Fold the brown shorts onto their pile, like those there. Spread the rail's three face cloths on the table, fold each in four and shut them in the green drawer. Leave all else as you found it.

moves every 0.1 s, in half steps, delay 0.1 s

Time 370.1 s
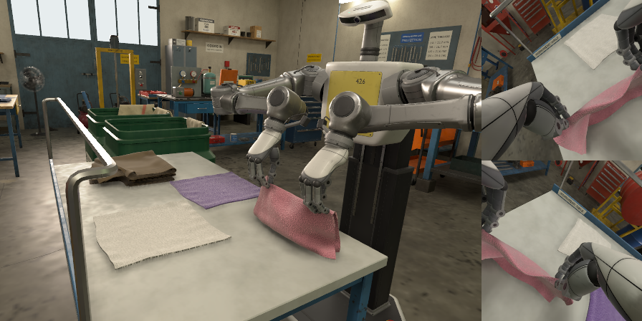C516 R525577467525595516420530447000t518548632i523564635m506562634r489558631e488525551 L552577427524596517580471553000t518452632i526439635m507440635r489445632e642508395

R478528490509500487500t503529484 L476528489508500486500t504470483
R476530489509500487500t503529484 L476528489509500487500t504470483
R474532488509500484500t503529484 L475528487510500485500t504469483
R473532487509500484500t503529484 L474530486510500485500t504469483
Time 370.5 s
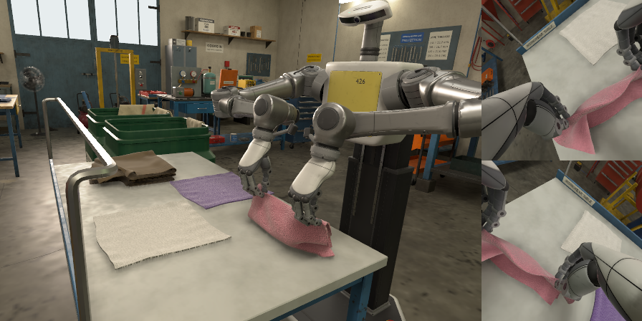C516 R520584464536590524425543450000t518548632i524564635m506562634r489558631e489528550 L547584424535591524576457550000t518452632i526439635m507440635r489445632e633512395

R470530488509500487500t503529484 L472532485508500486500t504469483
R471530486509500487500t503529484 L472530485508500486500t504469483
R471530486508500486500t503529484 L470528484509500487500t504469483
R471530486508500486500t503529484 L470528484509500487500t504469483
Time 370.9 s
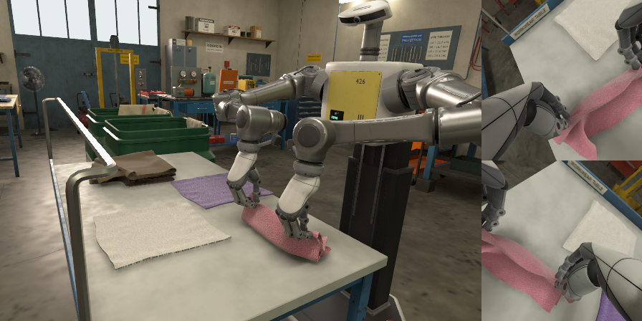C516 R514591461546584530430555453000t518548632i524563635m506562634r489558631e491530547 L541591420545584530570446546000t518452632i527439635m507440635r489445632e623516397

R471530486507502488500t503529484 L472528485507500488500t504469483
R471528486508502489500t503529484 L472526485507500488500t504469483e444514515
R473524487507500490500t503529484 L472524485506500489500t504469483
R473522487506500489500t503529484 L474522486506500489500t504469483
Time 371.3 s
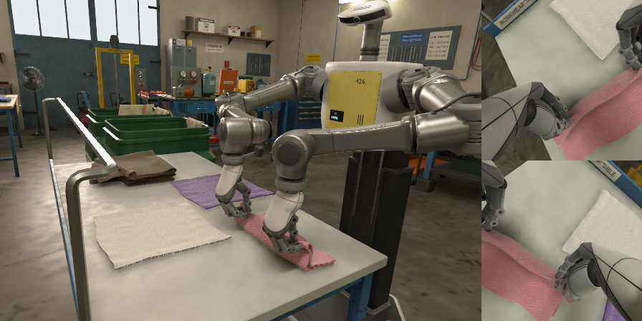C516 R508597458553577535436564458000t518548632i524563635m506562634r489558631e495532541 L535596417553577535565437543000t518452632i527439635m507440635r489445632e612519400

R474520488505500491500t503529484 L475522487505500491500t504469483
R476518489504500493500t503529484 L476518489505500491500t504469483
R478516490504500493500t503529484 L478516490504500493500t504469483
R481514492504500493500t503529484 L481514490503500495500t504469483
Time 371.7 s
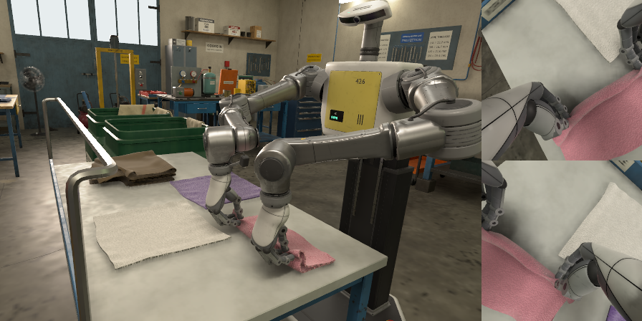C516 R503601455558572538440569460000t518548632i524563635m506562634r489558631e498533537 L531600414557572539560431540000t518452632i527439635m507440635r489445632e605522402

R483512493504500497500t503529484 L484510491503500495500t504469483
R488508496503500499500t503529484 L488506496t504469483
R496502500t503529484 L496502500t504469483
Rt503529484 Lt504469483
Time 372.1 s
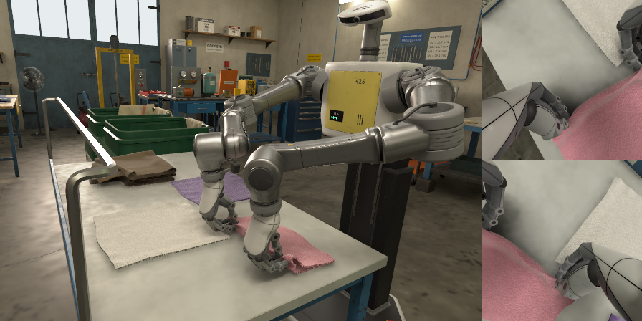C516 R500603454560569540443572462000t518548632i524563635m506562634r489558631e503533531 L527603412559570540558428538000t518452632i527440635m507440635r489445632e599524406

Rt503529484 Lt504469483
Rt503529484 Lt504469483
Rt503529484 L501498503t504469483
Rt503529484 Lt504469483
Rt503529484 L499498502t504469483
Rt503529484 Lt504469483
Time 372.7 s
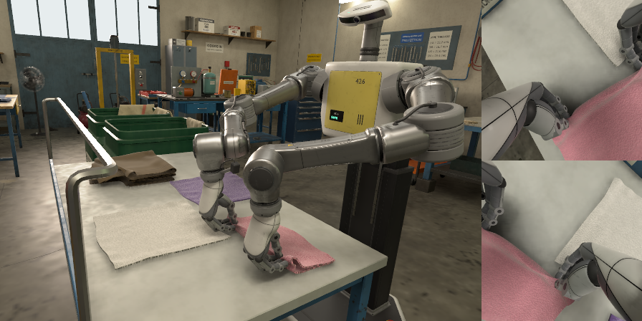C516 R500603454560569540442572462000t518548632i524563635m506562634r489558631e503533531 L527603412559570540558429539000t518452632i527440635m507440635r489445632e599525406

Rt503529484 Lt504469483
Rt503529484 Lt504469483
Rt503529484 Lt504469483
Rt503529484 Lt504469483
Rt502523488i499482493m500493497r500501500 Lt502476488i495517493m499508496r500499500
R503496506t500507497i500491498m501497500r500503500 L503496504t500490496i497509496m499504498r500496500
R503494506t498490501i500501500m501503501r500508500 L504494505t498507501i499498499m500497500r500492500
R503492506t498490502i499500500m501500501r500504500 L506492506t499507502i500501500m500499501r500495500
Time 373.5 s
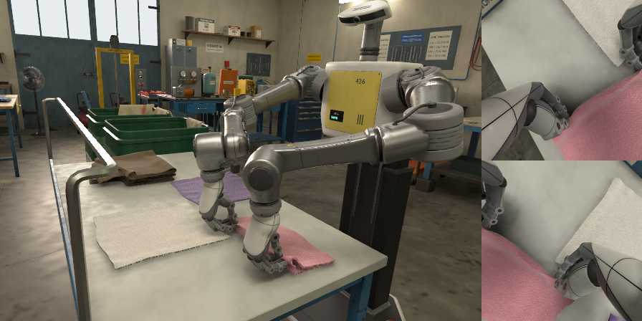C516 R500603454560569540442572462000t518547632i525562635m506562634r489560631e502533532 L528603412559570540558429539000t518453633i525439636m506440635r489443632e599524405

R504492505t498487502i500504500m500504501r500505500 Lt498511502i499498500m500496501r500494500
R506494506t499493502i500502501m500502501r500501500 L504494505m500498500r500497500
R504494505t499494500i500505500m500505500r500505500 L504494505t499507500i500495500m500495500r500495500
R504494505t499494500i500507500m500507500r500507500 L504494505t499506500i500493500m500493500r500493500
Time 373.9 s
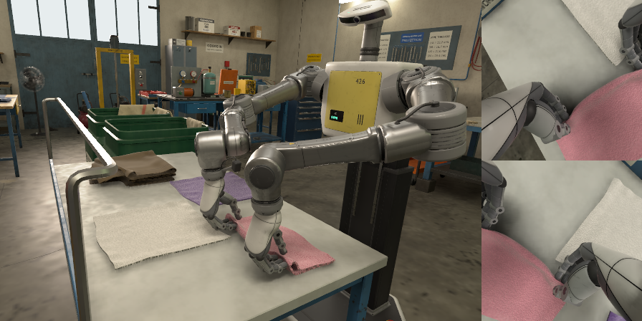C516 R501602454560569540442572462015t516534635i525565636m506565635r489565631e501533532 L528602412559570540558429539011t516464635i525437635m506437635r489436631e600524405

R504494505t499492500i500509500m500509500r500509500 L504494505t499508500i500491500m500490500r500490500
R504494505t499494500 L504494505t499507500i500492500m500492500r500491500
R499494502 L497492501t499505500
R492494498 L490492497
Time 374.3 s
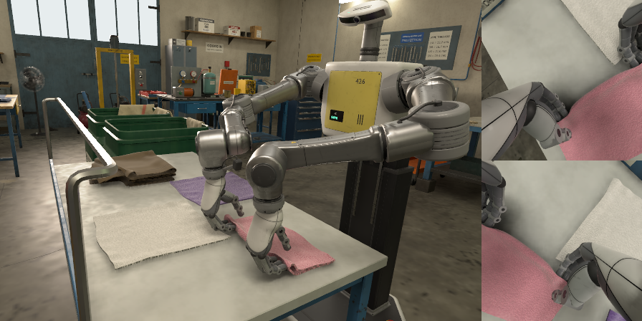C516 R502601455560569540442572462031t515527634i525574636m506574635r489574631e501533533 L529601413559570540558429539029t515472634i525427635m506427635r489426632e601523405

R485492494 L485490494i500499500
R484488491 L484488491
R484482491 L482482490
R486476492 L484478491
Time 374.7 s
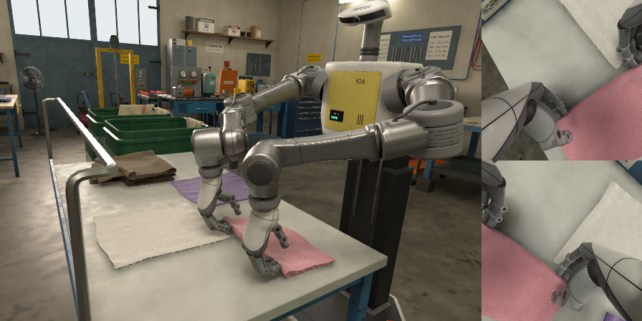C516 R498600453560569540442572462032t515527634i525575636m506575635r489575631e503531529 L526599411559570540558428539031t515473634i525426635m506426635r489425632e597523406

R488472493 L485472494
R487468495 L487468495
R488464496 L488464493
R490462497 L489462494
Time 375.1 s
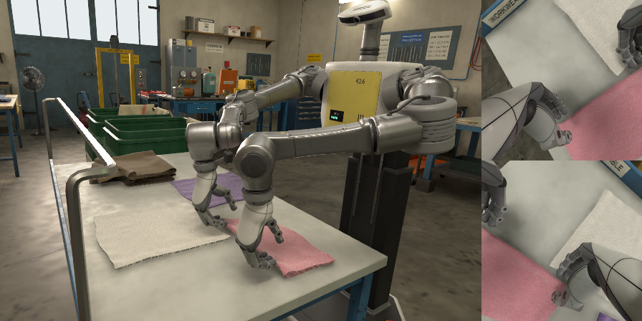C516 R495594450560569540442572462032t515527634i525575636m506575635r489575631e505527526 L522594409559570540558429539031t515473634i525425635m506426635r489425632e595520407

R494462499e508472481 L493460496
R496462500 L496462500
R496474503 L497474501
R500488504 L499488502
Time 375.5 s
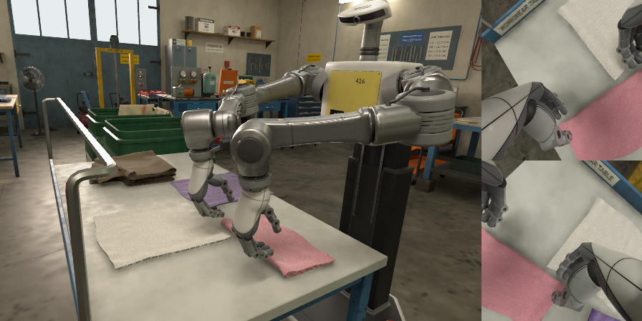C516 R493587449560569540442572462032t515527634i525575636m506575635r489575631e504522525 L521587407559570540558429539031t515473634i525425635m506426635r489425632e594517407

hold
hold
hold
hold
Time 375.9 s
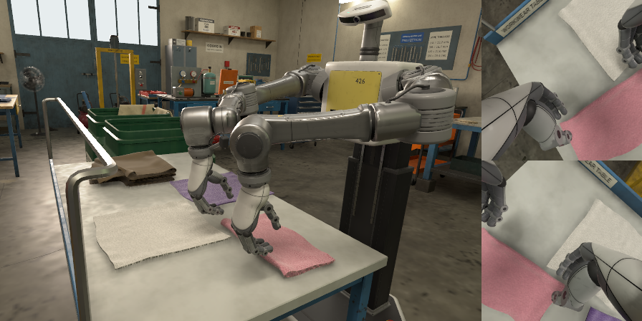C516 R493586449560569540442572462032t515527634i525575636m506575635r489575631e504522525 L521586407559570540558429539031t515473634i525425635m506426636r489425632e594517407

hold
R503496506 L503498504
hold
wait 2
B498498497
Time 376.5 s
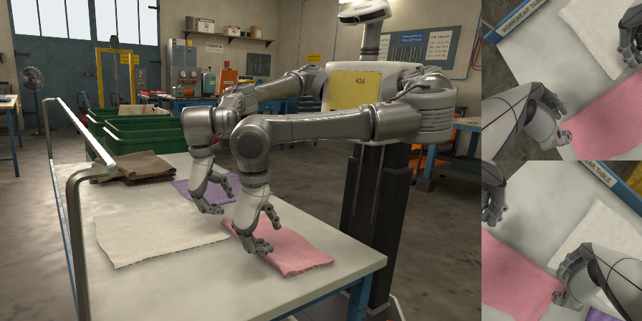C516 R493586449560569540442572462032t515527634i525575636m506575635r489575631e504522525 L521586407559570540558429539031t515473634i525425635m506426636r489425632e594517407

B493489484
B484478466
B477469453
B475467450
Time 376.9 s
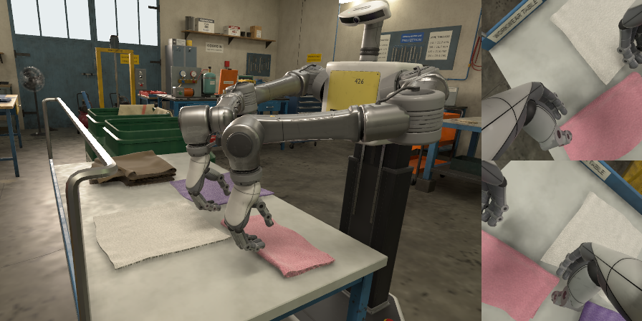C516 R489587459561569538440572465032t515527634i525575636m506575635r489575631e502522537 L515587416561570538560428535031t515473634i525425635m506426636r489425632e587517414

L503492508 B480473459
B489485476
L506508483503500499500
hold
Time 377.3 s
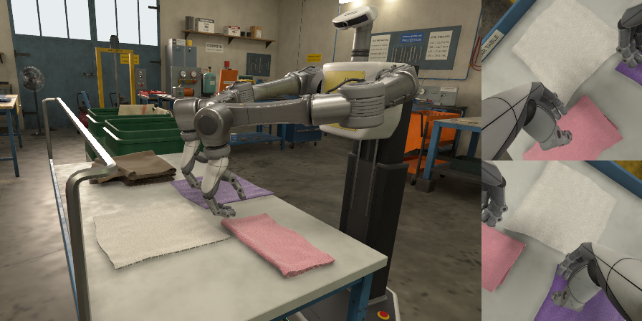C516 R480585493566570529437572471032t515527634i525575636m506575635r489575631e503522564 L500585447565570529564429529031t515473634i525425635m506426636r489425632e572517433

hold
hold
R503492516498500499500
hold
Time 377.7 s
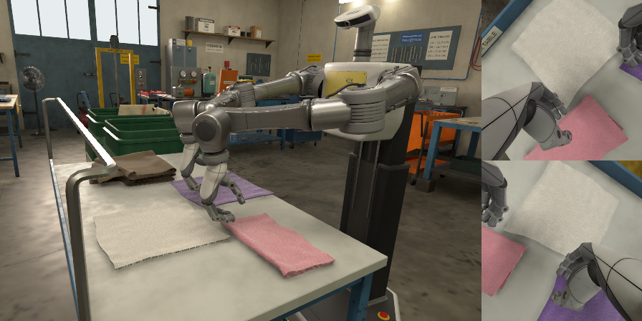C516 R480586490566569530437572472032t515527634i525575636m506575635r489575631e503522564 L500586445566569530563428528031t515473634i525425635m506426636r489425632e572517433

hold
hold
L502498501
R502498505
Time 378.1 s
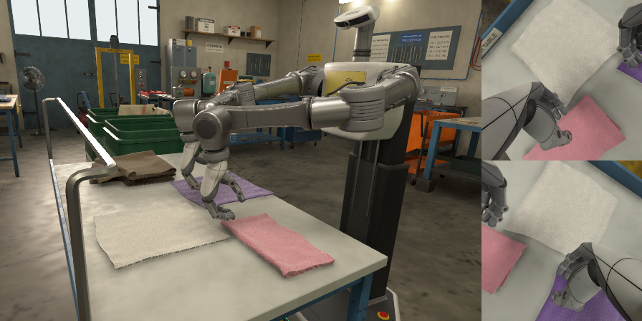C516 R480586490566569530437572471032t515527634i525575636m506575635r489575631e503522564 L501586445566569530563428528031t515473634i525425635m506426636r489425632e572517433

R502496511499500502500t500498500i500502500m500502500r500502500 L502496511499500502500t500502500i500498500m500498500r500498500
R497496527496498505500t499496500i500504500m500504500r500505500 L501496528496498505500t499504500i500496500m500496500r500496500
R494496542494498511500r500504500 L499496544494498511500m500496500
R492496559492498512500 L497496558493498514500
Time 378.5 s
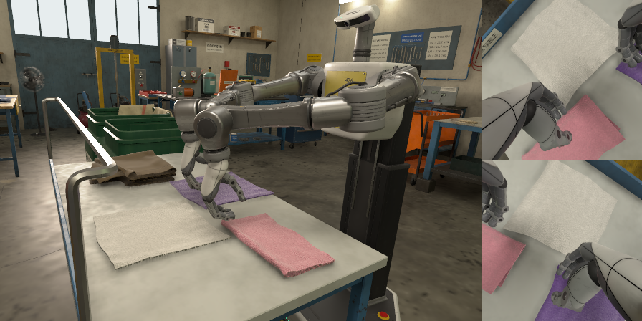C516 R480586493564571529435570470037t514524634i525577636m506577635r489578632e498523572 L500586448564572529565430530036t514476634i525423635m506423636r489422632e574517431

R492496567492498512500 L498496567491496514500
R488496572491496514500 L497496575491496514500
R488496576490496516500 L497496582492496516500
R489498581490496516500e477502598 L498498586492496518500
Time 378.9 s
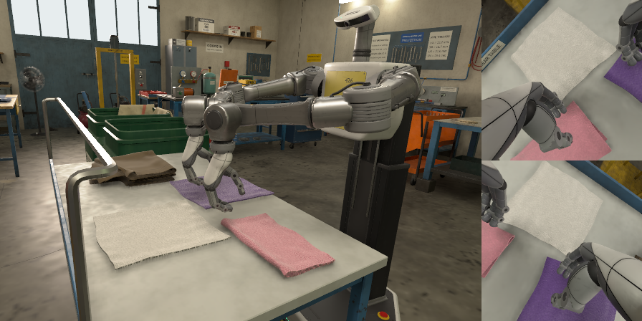C516 R477586507555580526429560464039t514523634i525578636m506579635r489579632e491525593 L499586462555580525571440536039t514477634i525422635m506421636r489421632e575517431

R488500583490496516500 L499498589492496518500
R487500585490496516500 L498500590492496518500e480508516
R487502585490496516500 L499502589490496518500
R488504583490496518500 L501504589489496519500
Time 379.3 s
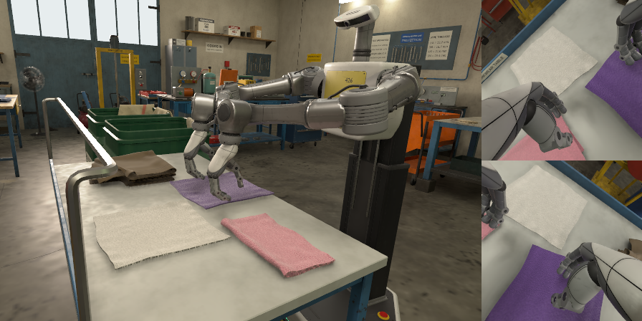C516 R474586523543588521423548458039t514523634i525578636m506579635r489579632e488525615 L498586479543588521577452542039t514477634i525422635m506421636r489421632e572519433

R491504580489496519500 L501504587489496519500
R493506576492496518500 L503506582491496520500
R495508570492496518500 L503506575491496520500
R497510564490496518500 L504510567489496519500
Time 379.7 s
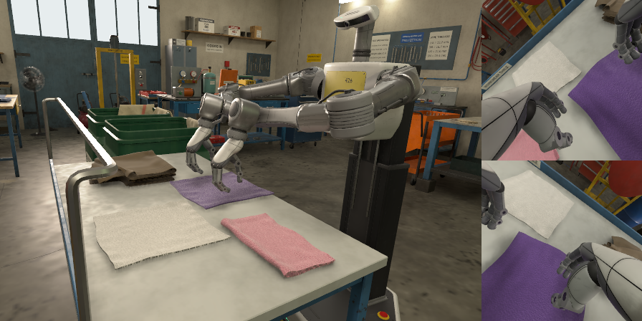C516 R471588540530594515419533452039t514523634i525579636m506579635r489579632e491527635 L497588497529595515582467547039t514477634i525422635m506421636r489421632e567523439

R498510561490496518500e522508576 L503510565490496518500
R500510555490496518500e523504567 L505510559490496518500
R503510547490496518500 L508510551492496518500
R503510541490496516500 L508510543492496518500
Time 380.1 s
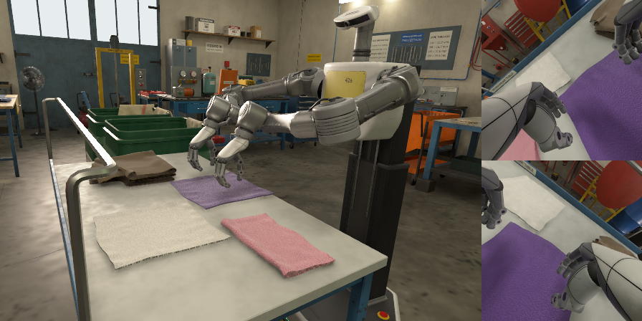C516 R469590551516598508417518448039t514523634i525579636m506579635r489579632e496528651 L497590510516598508584483552039t514477634i525422635m506421636r489421632e561529446

R503510535492496516500 L508510537492496516500e479516531
R505510529492498516500 L507510530491496514500
R507510523493498514500 L506510525491498514500
R504508518494498513500 L508508520494498513500
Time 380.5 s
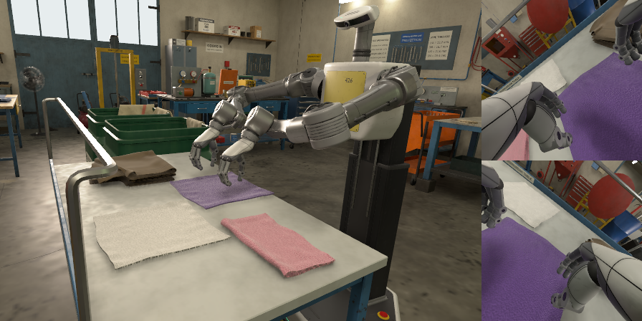C516 R469593558504600502416505445039t514523634i525579636m506579635r489579632e501531660 L497593517504600502583495555039t514477634i525422635m506421636r489421632e557532452

R504506512494498511500 L508506513494498511500
R506502506496498505500 L504502506
L501500503
hold
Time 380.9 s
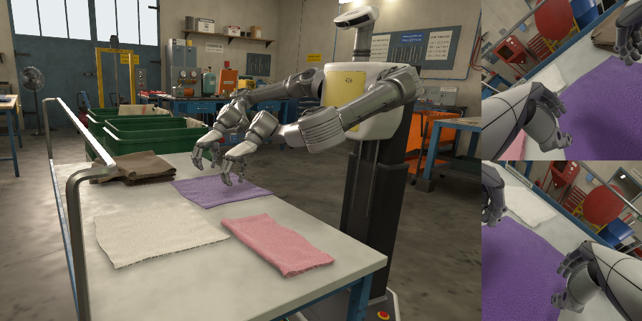C516 R470594561498600499417498444039t514523634i525579636m506579635r489579632e504533664 L498594519498600498583502556039t514477634i525422635m506421636r489421632e556534454

L503498499
hold
hold
R501498496 L503498497
hold
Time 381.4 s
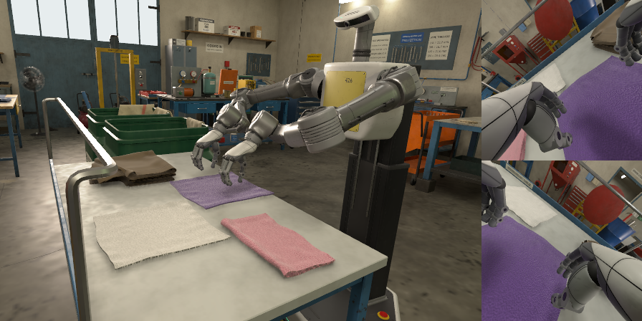C516 R470594561499600499417498444039t514523634i525579636m506579635r489579632e503533664 L498594519498600498583502556039t514477634i525422635m506421636r489421632e556534454

R501498496 L501498496
hold
L503498499
L504498499499500502500
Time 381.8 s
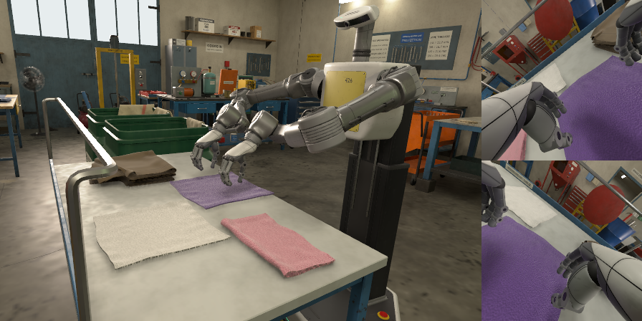C516 R469594560499600499417498444039t514523634i525579636m506579635r489579632e503533663 L498594519498600498583502556039t514477634i525422635m506421636r489421632e557534453

R503502499i500501500r500501500 L503502499t500501500i500499500m500499500
R503510499 L503510499
R503518499 L503520499
R503526497 L502528501
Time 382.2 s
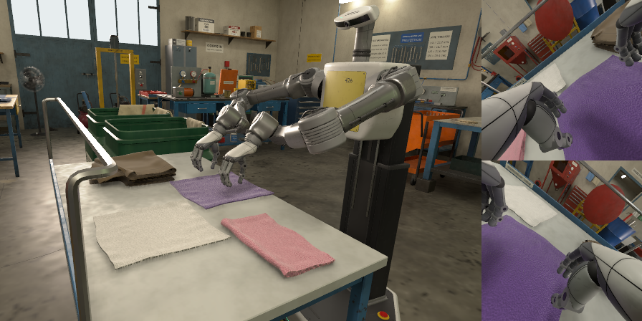C516 R469596560499600499417498444040t514523634i525579636m506579635r489580632e504535663 L498596519498600498583503556041t514478634i525421635m506420636r489421632e557535454

R503530497499500502500 L502530501
R504530499 L503530499501500503500
R504526499 L503528499e503512503
R503522499 L504524499
